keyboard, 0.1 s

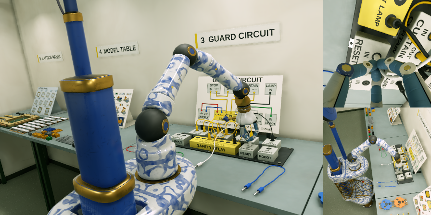R 364 495 1211, 13 98 11, 75 -17 64, 0, tips 0 -7 144, 8 3 144, -8 3 144. Base. Camera 1322, -3 24 97, 99 12 0

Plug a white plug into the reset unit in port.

> d1 x1
